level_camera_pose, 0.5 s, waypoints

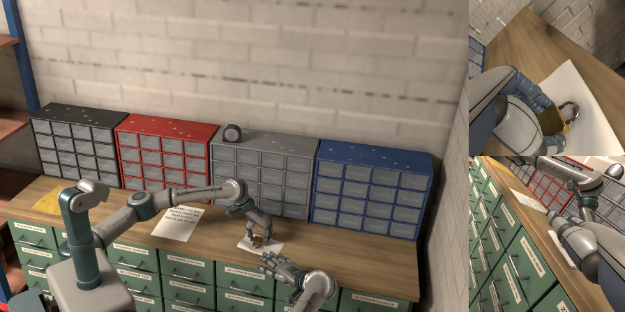R 133 1108 1069, -28 92 28, -44 -38 81, 26, tips 55 104 75, 27 140 92, 4 150 97, -18 142 92, -40 120 82. L 98 1136 1322, -1 100 0, -95 -1 32, 35, tips 15 -18 122, 22 -68 123, 4 -69 124, -13 -62 120, -28 -63 108. Camera 2152, 0 51 86, 100 0 0
R533777517472592528456462581026t500500500i500500500m500500500r500500500l500500500 L524784580499600500405499532035t500500500i500500500m500500500r500500500l500500500

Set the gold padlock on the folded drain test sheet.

Rl500499499 L524784580499600500405499532070t500513500i500478499m500479499r500471500l500472495
